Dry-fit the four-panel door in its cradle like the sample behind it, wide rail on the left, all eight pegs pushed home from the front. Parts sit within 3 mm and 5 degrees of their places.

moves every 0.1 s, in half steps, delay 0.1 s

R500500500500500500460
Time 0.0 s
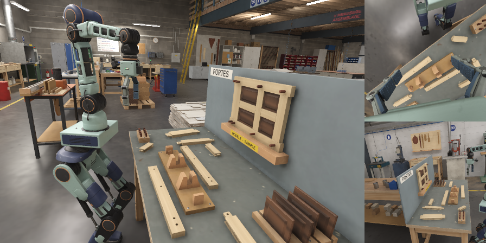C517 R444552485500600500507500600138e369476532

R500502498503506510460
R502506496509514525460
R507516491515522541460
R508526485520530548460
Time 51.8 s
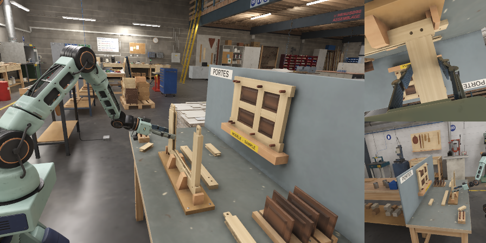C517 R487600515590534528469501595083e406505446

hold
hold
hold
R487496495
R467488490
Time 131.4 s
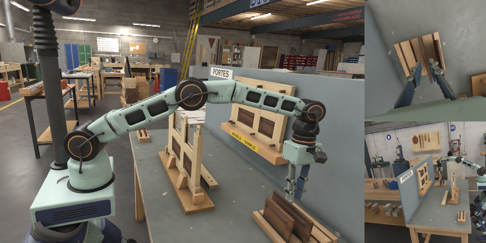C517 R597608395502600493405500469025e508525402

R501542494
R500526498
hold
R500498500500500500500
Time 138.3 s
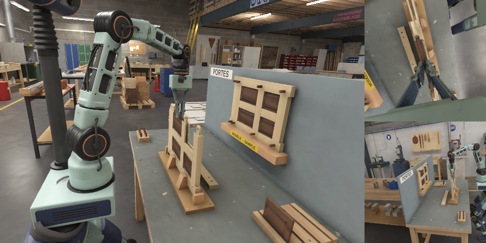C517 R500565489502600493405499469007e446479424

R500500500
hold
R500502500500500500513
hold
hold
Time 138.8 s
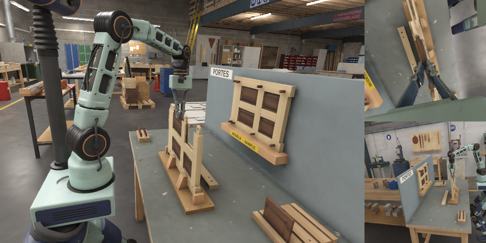C517 R500565489502600493405499469019e446479425

hold
R500494500
R500466500
R504440498502502498504
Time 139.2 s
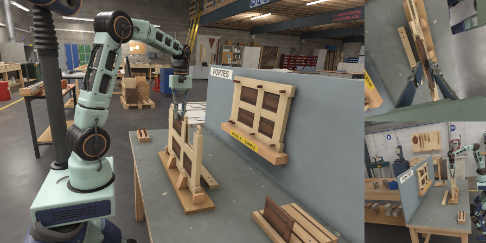C517 R500563489502600493405499469020e446479424

R523434493501516494500
R549444486503534492500
R572470480503548490500e509504511
R585494470502558486500
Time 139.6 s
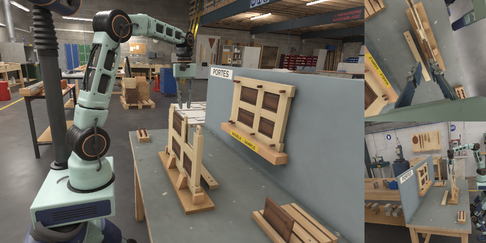C517 R510551487506600495401506491025e446479424

R588508464502562484500
R591516453500564484500
R589520448498564486500
R584526444496564486500
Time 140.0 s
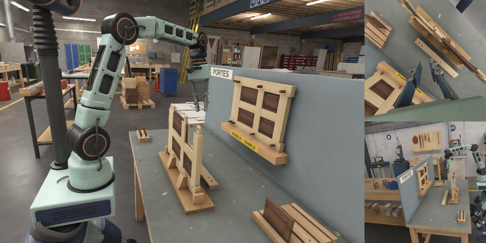C517 R529554478513599490409516538025e452482428

R583528436496564486500
R577530433497562488500
R574532427495562491500
R572536423495564493500
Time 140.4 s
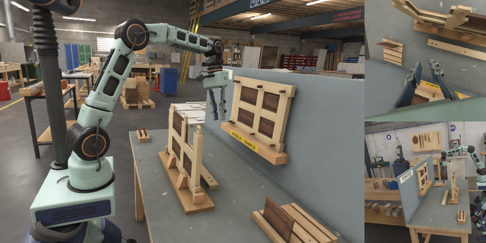C517 R547560463514597480438524575025e461486432

R567536418495564494500
R561536417496564496500
R558538413498564498500
R556540409498564498500
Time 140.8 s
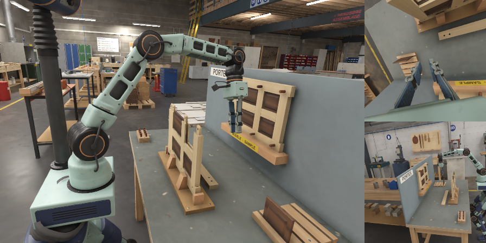C517 R561569445504596472481528594025e475495434

R552540406500564500500
R546542406502562500500
R543542404504562500500
R541542405508564499500
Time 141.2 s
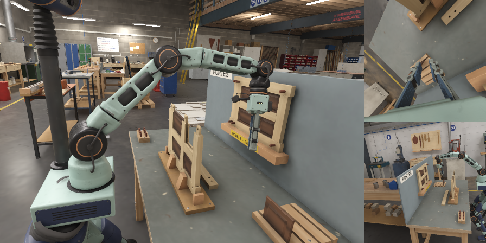C517 R572578424491596475528527592024e491506430

R537542405510564497500
R534544406512562497500
R532546412513562492500
R531548418515562490500
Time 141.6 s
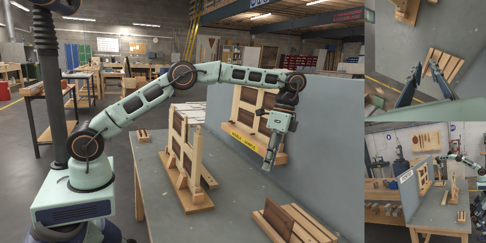C517 R580588404484598490568518571025e503517416

R526552429515560486500
R523556441514556482500
R516554462510546483500
R510546483506532485500
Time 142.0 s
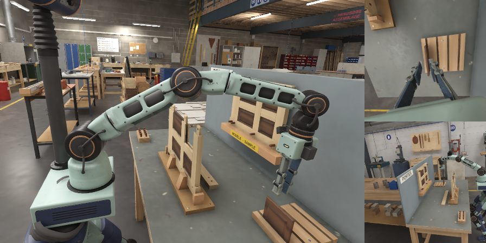C517 R585599391493600505593504538025e504518407

R506530497503516492500
hold
hold
hold
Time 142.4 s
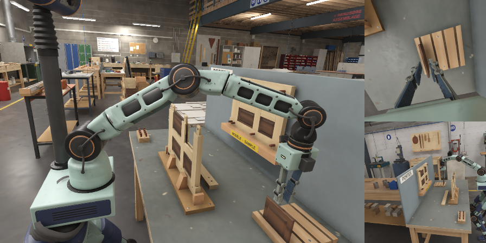C517 R585603391497600507595500531025e503516407

hold
R492510515500500498500
R485522528500500496500
R485530530
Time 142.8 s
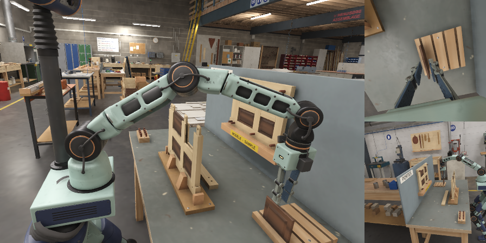C517 R584606394499600507595499531025e501514409

R490532519
R495534511
R498530504
R500518500
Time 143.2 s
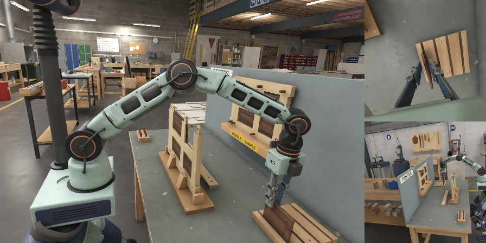C517 R582612397499600507595499531025e501514411

R500506500
hold
R500500500500500498475
hold
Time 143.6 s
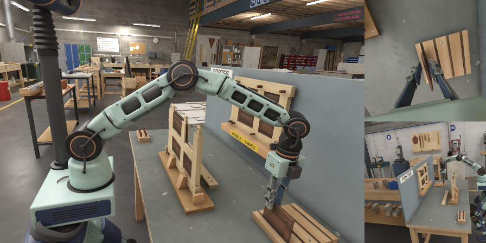C517 R582613397500600507595498531024e501514411

hold
hold
hold
hold
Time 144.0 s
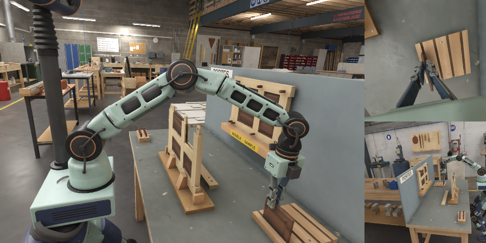C517 R582613397500600507595498531007e501514411

R500496500
R500478500
R500456500
R498442500
R498442500
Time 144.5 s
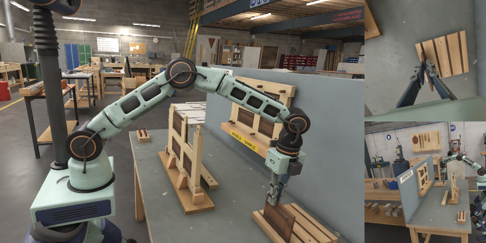C517 R582607397500600507595498531007e499511411

R500442500
R498448498
R498468498
R500490500
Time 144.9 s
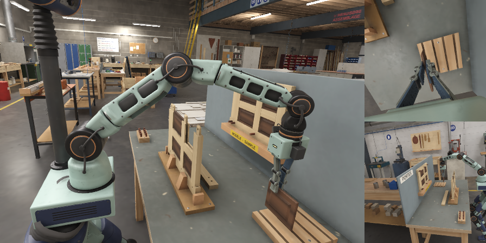C517 R582595397500600507595498531007e497508411

hold
hold
hold
hold
R496482498502498500500
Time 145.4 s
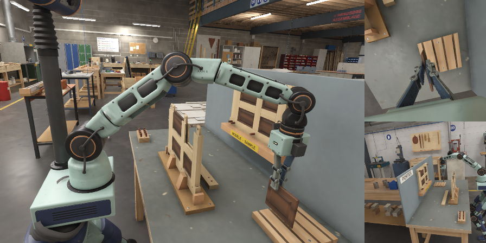C517 R582595397500600507595498531007e497508410

R494466499504498500500
R496472498504500498500
Re498498504
R500500500
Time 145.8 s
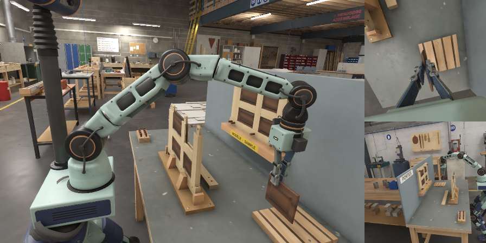C517 R581590397501600509595496531007e496507410

hold
hold
B499503500
B498507500
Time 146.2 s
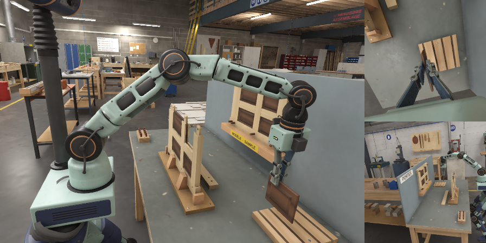C517 R581591397501600509595496531007e496507410

B498512500
B497517500
B496521500
B495525500
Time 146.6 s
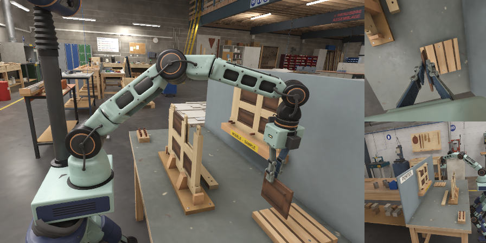C517 R578591403501600509595496531007e492507417

B495528499
B495532499
B494534500
B493536500
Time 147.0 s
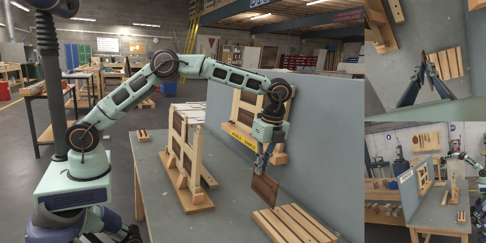C517 R571591415501600509595496531007e486507429

B493537500
B493537499
B494536499
B494535500
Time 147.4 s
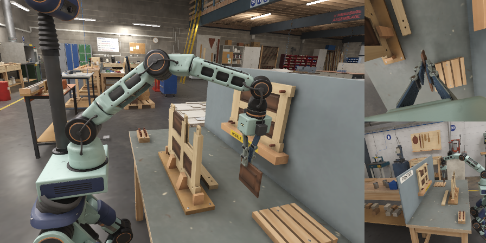C517 R563591429501600509595496531007e478507443

B494534500
B494532500
B495528499
B495525500
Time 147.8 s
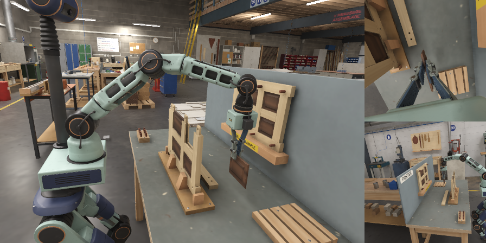C517 R557591442501600509595496531007e471507456

B496521500
B497517500
B498512500
B499508500
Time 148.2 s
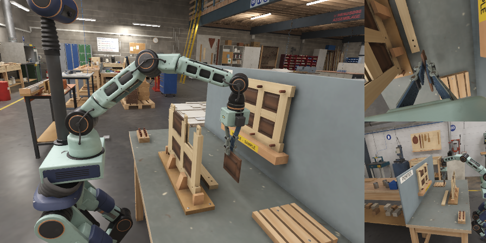C517 R553591448501600509595496531007e468507462

hold
hold
hold
hold
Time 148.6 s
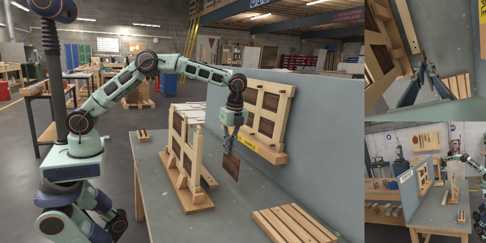C517 R553591449501600509595496531007e467507463

hold
hold
R488472497508498497500
R472440497515498494500
R453412497519498492500
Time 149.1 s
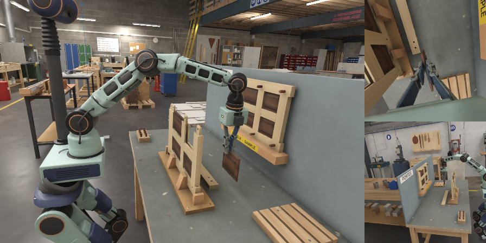C517 R551587449502599513595494532007e463502461

R442404503519496494500
R436400507516496496500
R435400511510498499500
R433400514504500502500
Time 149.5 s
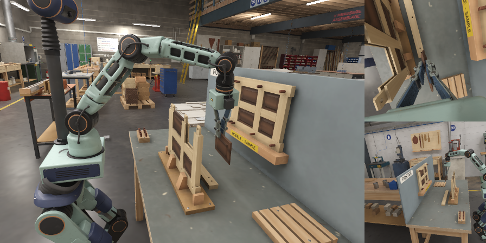C517 R539566449507596526594485532007e448490458

R435402515
R435400515494500505500
R433400516489502507500
R433402516483502510500
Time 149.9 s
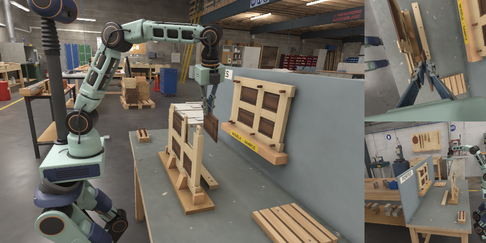C517 R525544452505597524594487532007e434482459

R435412513481502510500
R449450508479504510500
R464488504481504508500
R484504502489502505500
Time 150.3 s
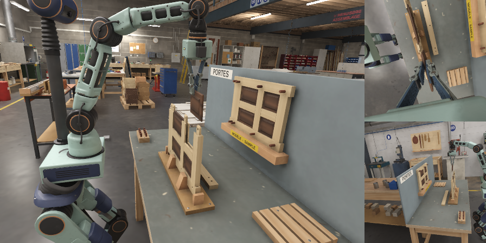C517 R512529454500600509595497530007e426479461

hold
hold
R500500500
R500502500
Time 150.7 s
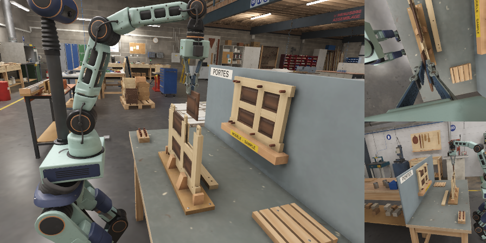C517 R511530455498600506595500530007e426479461

R502516500
R502532502500500502500
R502540502
R502542502
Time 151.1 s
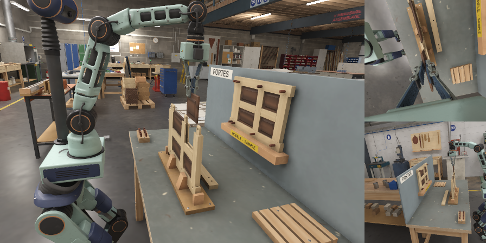C517 R511535455497600506595501530007e426479461

R500540500
R498536500
R498520500
R500506500
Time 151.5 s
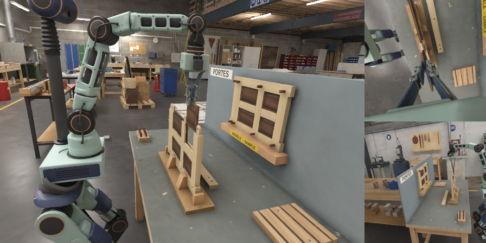C517 R511543455497600506595501530007e425479461

hold
hold
hold
R500524500
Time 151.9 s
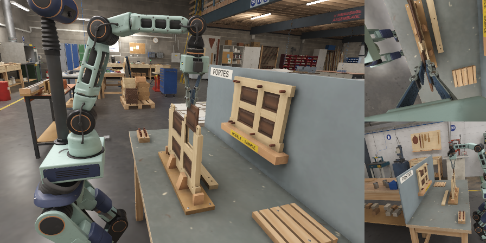C517 R511543455497600506595500530007e425479461

R500550500
R498566500
R498570500
R500560500
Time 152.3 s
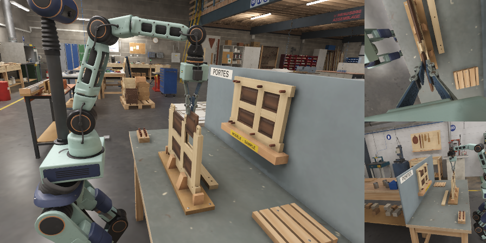C517 R511554455497600506595501530007e425479461

R500546500
R498532500
R498524500
R500512500
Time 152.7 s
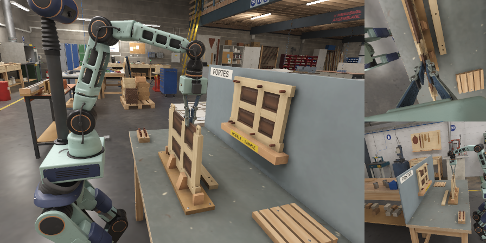C517 R511564455497600506595500530007e426479462

R500504500
hold
hold
R500500500500500500513
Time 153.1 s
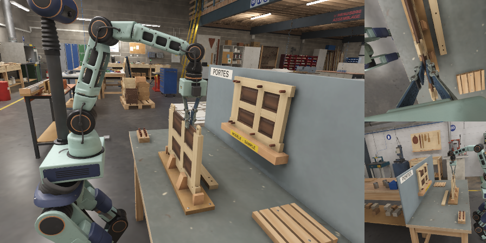C517 R511565455498600506595500530007e426479462

hold
hold
hold
R500484500
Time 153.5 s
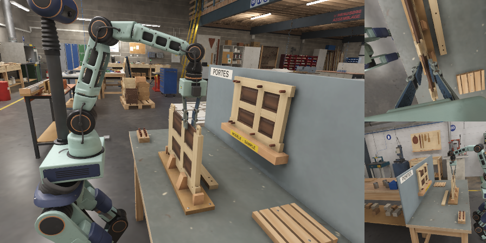C517 R511565455498600507595500530020e426479462

R500452500
R515428504496498498540
R540422514492494499540
R564450533488490499539
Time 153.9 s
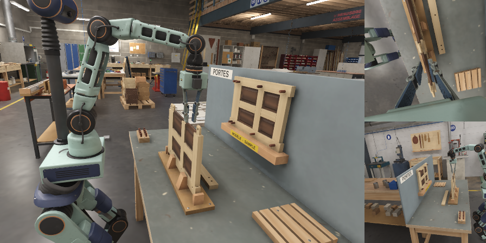C517 R513554455499600505595500531027e428480463

R575502556486490498500
R565550573488492497500
R543580580
R523596576496498498500
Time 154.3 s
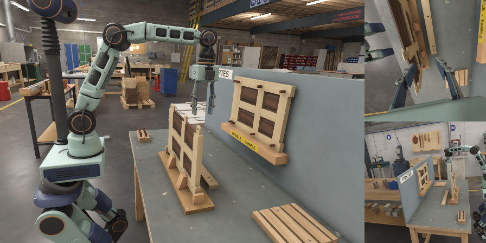C517 R527556468499600496593502537062e439486470

R508600572
R500604572502502498500
R496604567504504500500
R493604563504504500500
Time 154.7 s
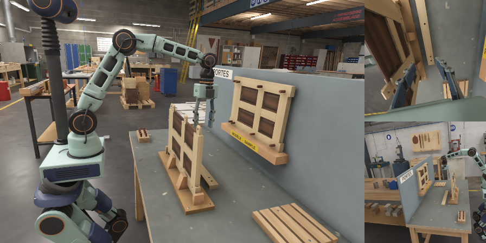C517 R528579484500600495593502536062e443489477

R493606563504504500500
R493608559506506499500
R494608553506506499500
R495600543506504499500
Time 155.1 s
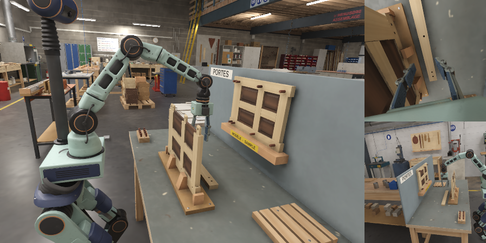C517 R526602497499600498594501533062e449495484

R499582526
R499556512502502500500
hold
R500504500
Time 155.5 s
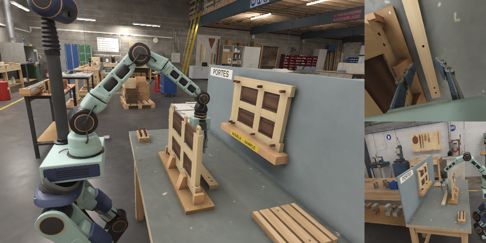C517 R525618502499600500595501531062e453500487

hold
hold
hold
R500518500500500498500
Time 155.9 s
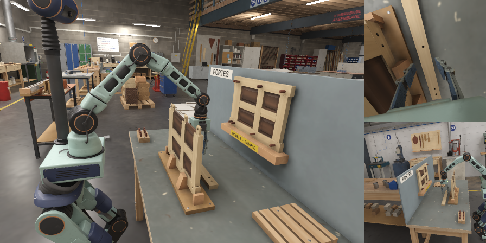C517 R525618502499600500595501531062e453499486

R500540500
R500550500
R502546498
R502540498500500498500
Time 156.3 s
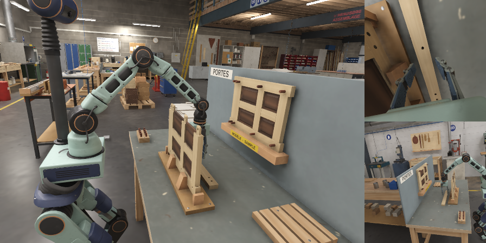C517 R525627502500600500595500531062e457503488

R500534498
R500518500
R500506500
hold
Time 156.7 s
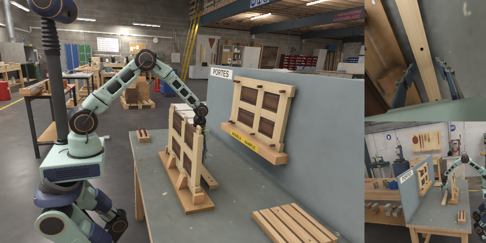C517 R525632502500600500595500531062e458505489

R500500500500500500460
R500500500500500500460
R500500500500500500460
R500500500500500500460
R500500500500500500490
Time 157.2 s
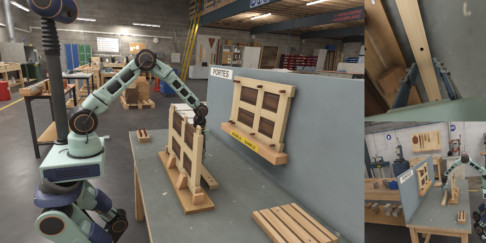C517 R525632502500600500595500531044e458505489

R500500500500500500490
R500496500500500500490
R500484500
R500468500
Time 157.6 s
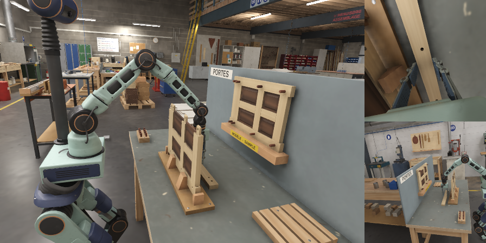C517 R525631502500600500595500531044e458504489

R500462500
R500466500
R500480500
R500492500
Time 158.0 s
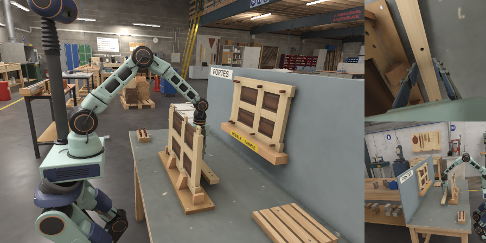C517 R525624502501600500595500531044e455502488

hold
R500498500
R502494498
R516474482496498498500
R534452464491496493500
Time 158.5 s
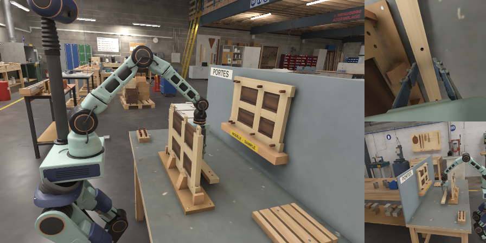C517 R526623501500600499595500531044e455501487

R548438446486490487500
R559432431480482480500
R562430424475478479500
R562428423475478479500
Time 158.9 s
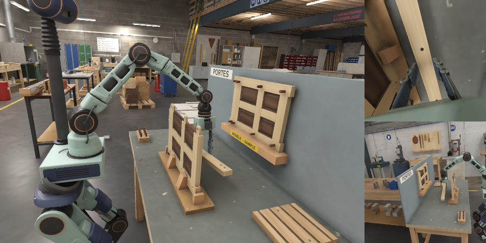C517 R537610489513598488591494541044e451498486

R561428421475478479500
R558428423475476479500
R556426425476474481500
R556424423476470481500
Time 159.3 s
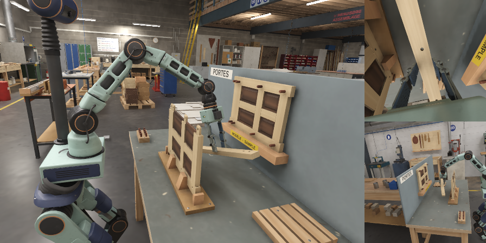C517 R551595472531592474580489559044e448494483

R555422421474468481500
R552420424474468481500
R550418426472466483500
R548418426470464483500
